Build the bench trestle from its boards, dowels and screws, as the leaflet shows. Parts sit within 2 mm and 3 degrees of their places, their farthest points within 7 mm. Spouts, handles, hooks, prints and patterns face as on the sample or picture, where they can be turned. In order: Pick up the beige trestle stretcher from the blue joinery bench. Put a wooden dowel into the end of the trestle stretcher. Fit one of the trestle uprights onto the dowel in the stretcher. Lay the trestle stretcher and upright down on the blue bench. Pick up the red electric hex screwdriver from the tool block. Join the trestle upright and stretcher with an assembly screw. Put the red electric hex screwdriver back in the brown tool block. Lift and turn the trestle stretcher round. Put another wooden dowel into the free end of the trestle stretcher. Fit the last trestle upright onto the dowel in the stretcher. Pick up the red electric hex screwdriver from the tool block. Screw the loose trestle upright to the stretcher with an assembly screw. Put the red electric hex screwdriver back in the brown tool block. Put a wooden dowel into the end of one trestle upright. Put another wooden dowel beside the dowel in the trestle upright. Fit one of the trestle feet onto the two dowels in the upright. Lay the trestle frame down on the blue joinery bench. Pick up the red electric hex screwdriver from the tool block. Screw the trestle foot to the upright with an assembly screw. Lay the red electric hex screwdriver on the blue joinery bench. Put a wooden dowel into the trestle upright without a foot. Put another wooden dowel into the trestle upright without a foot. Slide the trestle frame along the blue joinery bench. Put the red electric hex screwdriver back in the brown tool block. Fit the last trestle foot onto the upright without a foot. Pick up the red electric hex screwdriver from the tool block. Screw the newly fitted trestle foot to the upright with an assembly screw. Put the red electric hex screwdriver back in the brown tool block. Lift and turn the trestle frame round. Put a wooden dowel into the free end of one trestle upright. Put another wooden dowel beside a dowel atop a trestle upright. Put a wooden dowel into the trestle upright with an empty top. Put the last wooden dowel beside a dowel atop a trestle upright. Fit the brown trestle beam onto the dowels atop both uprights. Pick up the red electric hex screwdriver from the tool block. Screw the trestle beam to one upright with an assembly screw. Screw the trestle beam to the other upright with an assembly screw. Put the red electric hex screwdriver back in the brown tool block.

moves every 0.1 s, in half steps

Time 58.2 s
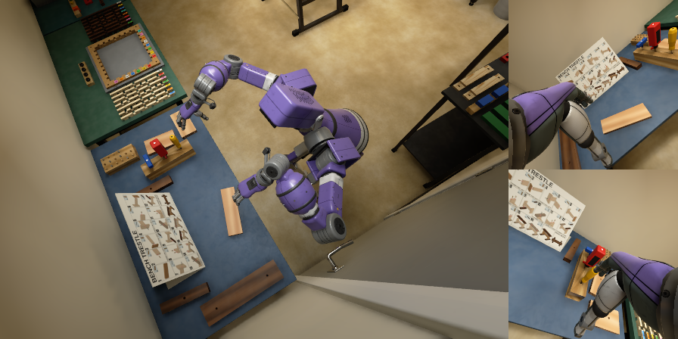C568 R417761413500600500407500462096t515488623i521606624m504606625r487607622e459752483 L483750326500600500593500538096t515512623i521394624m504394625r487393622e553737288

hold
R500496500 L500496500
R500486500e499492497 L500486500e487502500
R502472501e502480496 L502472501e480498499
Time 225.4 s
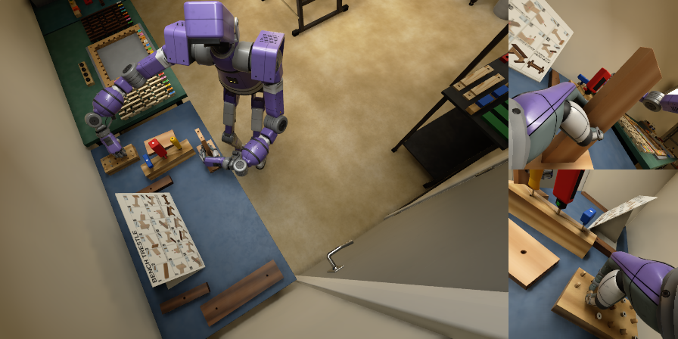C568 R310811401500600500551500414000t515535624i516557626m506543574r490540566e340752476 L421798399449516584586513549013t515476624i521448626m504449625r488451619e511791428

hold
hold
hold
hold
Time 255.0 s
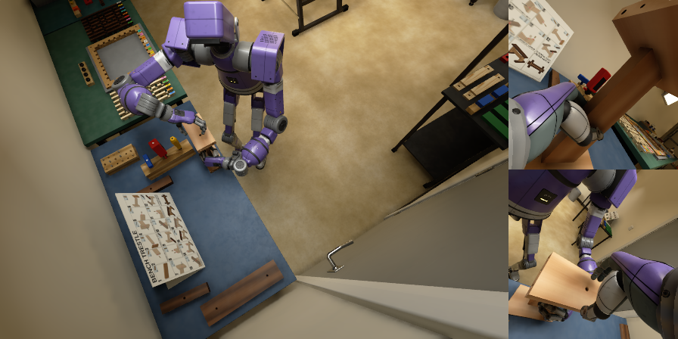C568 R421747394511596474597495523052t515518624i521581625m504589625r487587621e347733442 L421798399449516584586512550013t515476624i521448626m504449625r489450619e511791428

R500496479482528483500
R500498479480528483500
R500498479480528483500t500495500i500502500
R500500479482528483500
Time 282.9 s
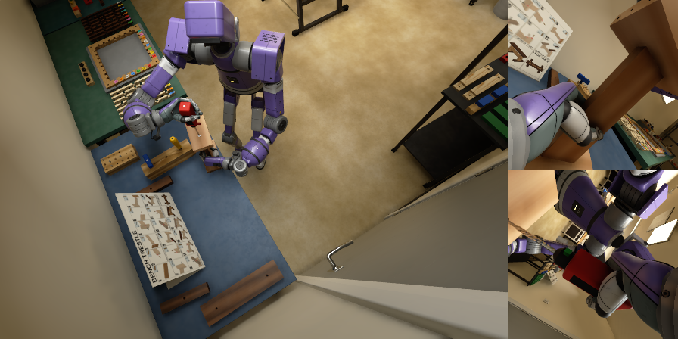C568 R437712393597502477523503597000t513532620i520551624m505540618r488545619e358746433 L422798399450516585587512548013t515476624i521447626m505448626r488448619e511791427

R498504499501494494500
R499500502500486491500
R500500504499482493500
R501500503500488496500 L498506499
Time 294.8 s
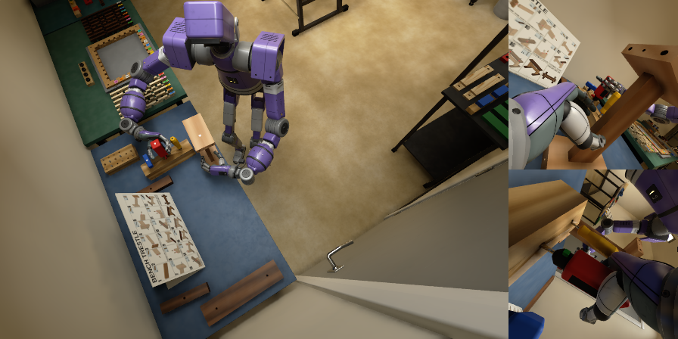C568 R374780383537504407593500537061t515509624i521584625m504584625r487585622e344761488 L429796386449519584586513550050t515486624i521420626m504420625r487420622e513787420

L521490486473490488500t500517500i500484500m500484500r500484500
L514490499468490488500t500515500i500485500m500484500r500485500
L512492504469490486500
L512494507469488486500
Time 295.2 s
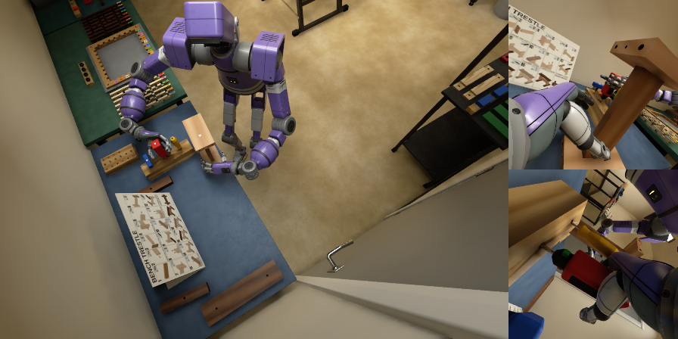C568 R374780383537504407593500537061t515509624i521584625m504584625r487585622e344761488 L433795384446545571583516553089t515505624i521401626m504401626r487401622e521786421

L512494507466488487500
L512496507466488487500
L511496508468488488500e543494514
L511496508468488488500
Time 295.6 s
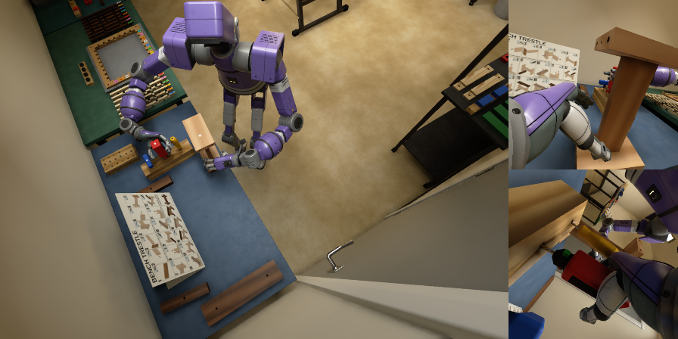C568 R374780383537504407593500537061t515509624i521584625m504584625r487585622e344761488 L436795385446566552580522556090t515505624i521401626m504400626r487401622e530785425

L511496508470488489500
L510498510470486489500
L510498510467488489500
L510498510466490491500
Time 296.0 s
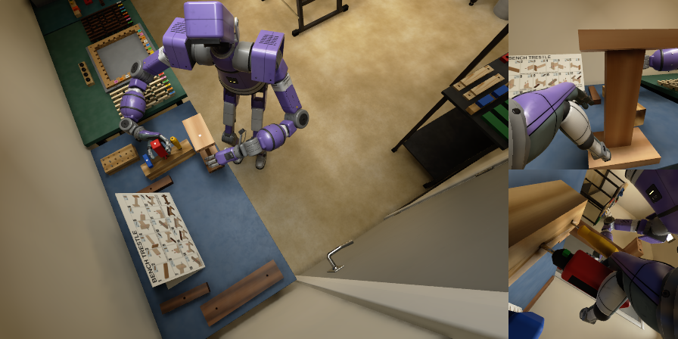C568 R374780383537504407593500537061t515509624i521584625m504584625r487585622e344761488 L438794386448580530577529557090t515505624i521401626m504400626r487401622e537784429

L512500511464492495500
L512502511465494497500
L510502510462496498500
L509502509464498499500
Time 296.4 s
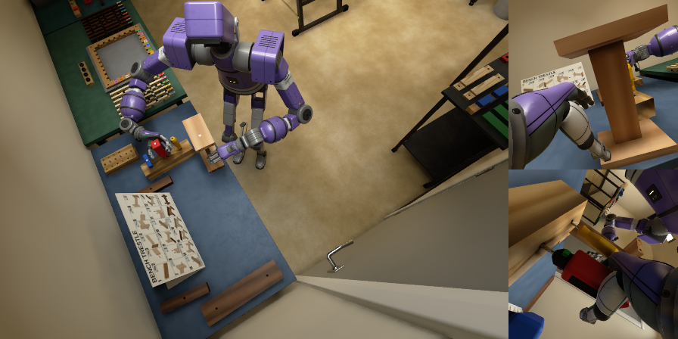C568 R374780383537504407593500537061t515509624i521584625m504584625r487585622e344761488 L440795387449586505575542551090t515505624i521401626m504400625r487401622e542785436

L510502512464498499500
L511504513463498501500
L510504515463498501500
L509504514463498501500
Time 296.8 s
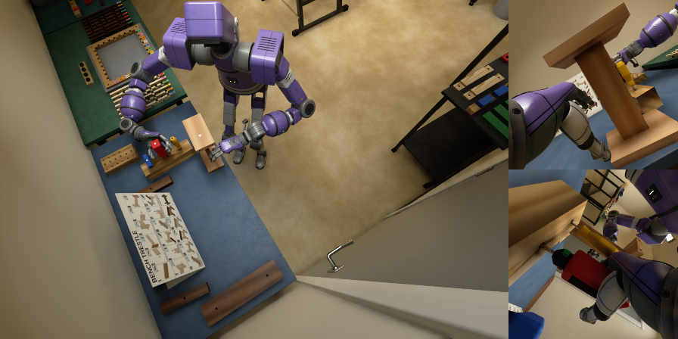C568 R374780383537504407593500537061t515509624i521584625m504584625r487585622e344761488 L443795389449584481574555539090t515505624i521401626m504400625r487400622e546785445

L507504513463498501500
L509506514463498501500
L509506514462498503500
L507506513467498503500
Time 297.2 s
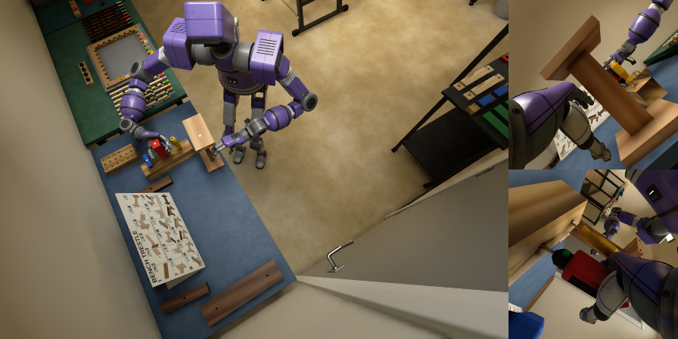C568 R374780383537504407593500537061t515509624i521584625m504584625r487585622e344761488 L444796391448574458573565523090t515505624i521401626m504400625r487400622e549784455

L504504509479498500500
hold
hold
hold
hold
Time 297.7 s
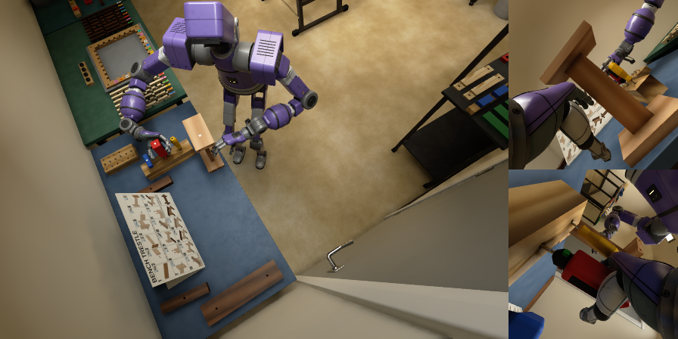C568 R374780383537504407593500537061t515509624i521584625m504584625r487585622e344761488 L445796392448571453573566520090t515505624i521401626m504400625r487400622e550784458

L502502505486506504500
L506504510472510506500
L507504513467514507500
L504502514467514507500
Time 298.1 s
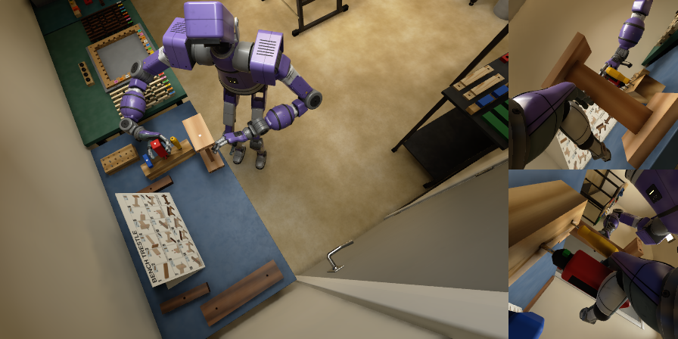C568 R374780383537504407593500537061t515509624i521584625m504584625r487585622e344761488 L445796393443561446571570505090t515505624i521401626m504400625r487400622e556779454

L504502514467514507500
L504502514467514507500
L503500511468514505500
L502498513468514505500
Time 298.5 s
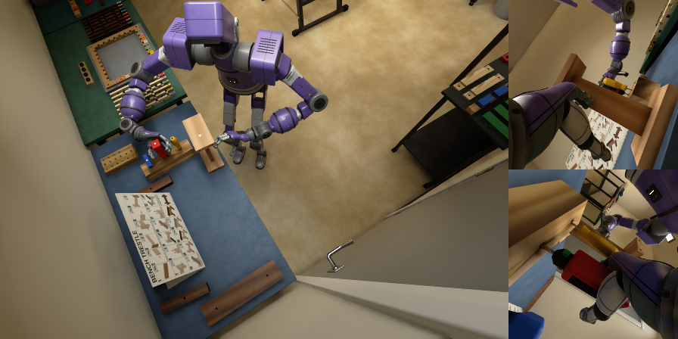C568 R374780383537504407593500537061t515509624i521584625m504584625r487585622e344761488 L446796396434544439566572479090t515505624i521401626m504400625r487400622e560773447

L501496512466512505500
L499496511466512505500
L497496510467514503500
L498496508465516502500
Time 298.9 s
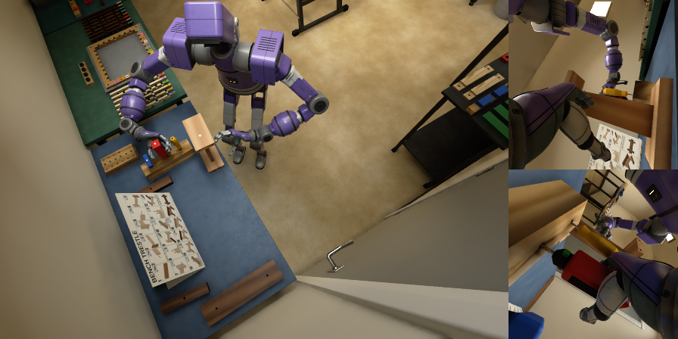C568 R374780383537504407593500537061t515509624i521584625m504584625r487585622e344761488 L446794398427525437561566456090t515505624i521401626m504400625r487400622e561772442

L497494505469518499500
L495496504470520497500
L492496502471518496500
L490498502469518495500e494486460
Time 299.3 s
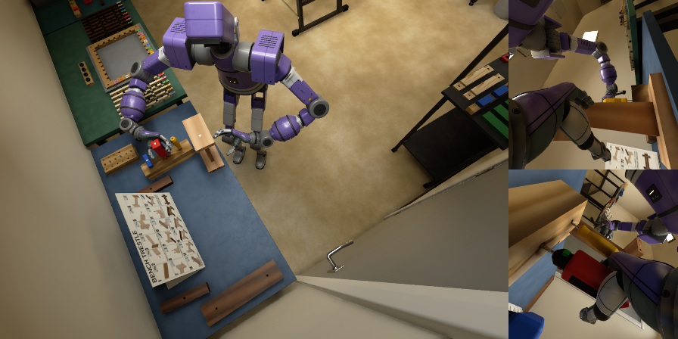C568 R374780383537504407593500537061t515509624i521584625m504584625r487585622e344761488 L444793399419512443554552434090t515505624i521401626m504400625r487400622e560769435

L487498502467518494500
L487500502468516492500
L485500503468516492500
L483502502469514490500
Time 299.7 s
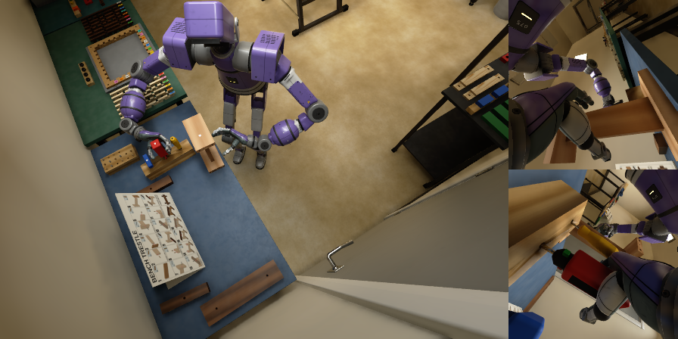C568 R374780383537504407593500537061t515509624i521584625m504584625r487585622e344761488 L441792400413503452547531417090t515505624i521401626m504400625r487400622e558767428

L481502501467514489500
L480502503468514488500
L480504503472514489500
L481504501476512490500
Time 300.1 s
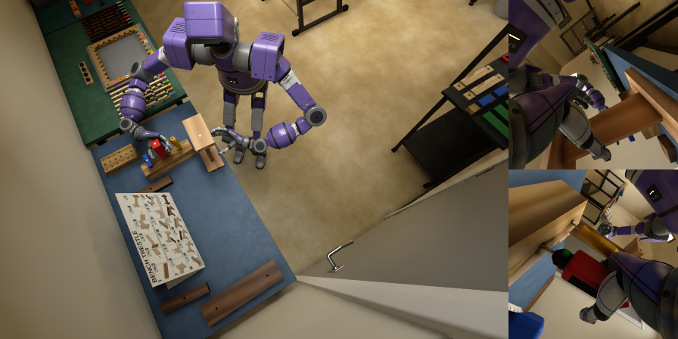C568 R374780383537504407593500537061t515509624i521584625m504584625r487585622e344761488 L437793401408500460539507408090t515505624i521401626m504400625r487400622e555765421

L488502501488506493500
L497500501
L502500501500500500500
hold
